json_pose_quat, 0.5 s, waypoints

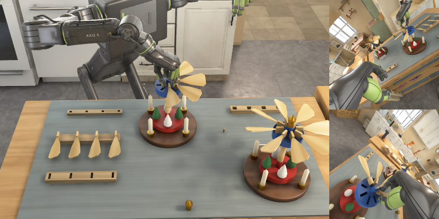R 513 -135 230, 13 -3 -99, 58 81 5, 3, tips 16 34 124, 17 60 125, 7 45 62, -10 43 56, -22 42 51. L 360 268 310, 0 0 -100, -87 49 0, 32, tips 15 -23 124, 24 -71 125, 6 -70 126, -10 -40 66, -21 -39 60. Base. Camera 1348 -704 1008, -63 42 -66, 55 83 0
{"right": {"position": [0.513, -0.135, 0.230], "rotation": [0.068, 0.305, 0.950, 0.005], "gripper": 0.003, "thumb": [0.016, 0.034, 0.124], "index": [0.017, 0.060, 0.125], "middle": [0.007, 0.045, 0.062], "ring": [-0.010, 0.043, 0.056], "little": [-0.022, 0.042, 0.051]}, "left": {"position": [0.360, 0.268, 0.310], "rotation": [0.000, 0.503, -0.864, 0.002], "gripper": 0.032, "thumb": [0.015, -0.023, 0.124], "index": [0.024, -0.071, 0.125], "middle": [0.006, -0.070, 0.126], "ring": [-0.010, -0.040, 0.066], "little": [-0.021, -0.039, 0.060]}, "base": [0.000, 0.000, 0.000]}

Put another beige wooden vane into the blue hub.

{"right": {"position": [0.489, -0.192, 0.235], "rotation": [0.047, 0.299, 0.953, 0.006], "gripper": 0.005, "thumb": [0.015, 0.033, 0.124], "index": [0.016, 0.061, 0.125], "middle": [0.007, 0.043, 0.071], "ring": [-0.010, 0.042, 0.063], "little": [-0.022, 0.040, 0.056]}, "left": {"position": [0.360, 0.269, 0.310], "rotation": [0.000, 0.503, -0.864, 0.003], "gripper": 0.033, "middle": [0.006, -0.071, 0.126], "little": [-0.022, -0.039, 0.059]}}
